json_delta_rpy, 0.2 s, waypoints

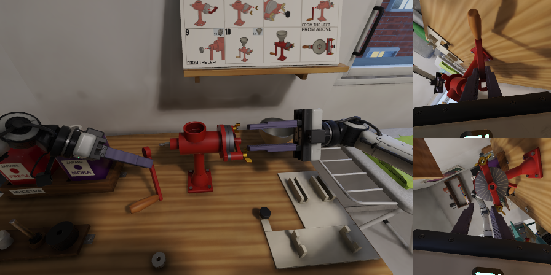R 498 -159 204, 1 100 0, -50 1 -86, 42. L 520 124 118, 16 -79 -60, 60 56 -57, 17. Base. Head -6 38. Camera 156 -9 479, 79 -8 -61, -10 -100 0

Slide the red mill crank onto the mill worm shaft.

{"right": {"position": {"x": 17.0, "y": -0.4, "z": -16.3}, "rotation": {"roll": 0.0, "pitch": -0.1, "yaw": -0.3}}, "left": {"position": {"x": 4.3, "y": -2.8, "z": 2.9}, "rotation": {"roll": -0.3, "pitch": -6.2, "yaw": -6.2}, "grip": 0.00}, "head": {"pan": 0.0, "tilt": 0.1}}
